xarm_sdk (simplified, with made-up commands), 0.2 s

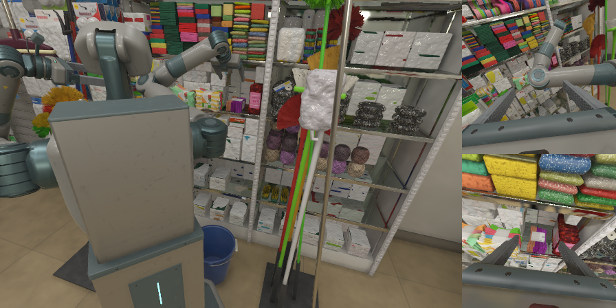R 504 -544 1172, 56 -56 -61, -70 -71 0, 106. L 426 17 1203, 31 -92 -22, -94 -28 -18, 128. Camera -538 21 1347, 78 -43 -46, -47 -88 4
right.set_servo_cartesian([503.6, -544.3, 1171.6, -179.8, -52.2, -44.9])
right.set_gripper_position(703)
left.set_servo_cartesian([426.0, 16.6, 1203.0, -140.8, -73.4, -111.8])
left.set_gripper_position(850)

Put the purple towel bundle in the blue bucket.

right.set_servo_cartesian([503.5, -544.6, 1142.0, -179.8, -52.2, -44.9])
left.set_servo_cartesian([426.0, 16.4, 1173.2, -140.8, -73.4, -111.8])
